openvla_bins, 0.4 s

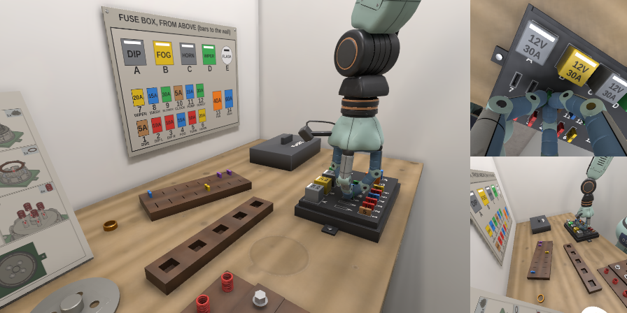R 226 67 505, 4 95 31, 63 -27 73, 0, tips 0 -10 145, 5 5 144, -5 5 144. Base. Camera 282, -4 -95 -31

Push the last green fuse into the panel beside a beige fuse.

129 134 131 128 128 128 44 128 128 128 128 128 128 128 128 128 128 128 128
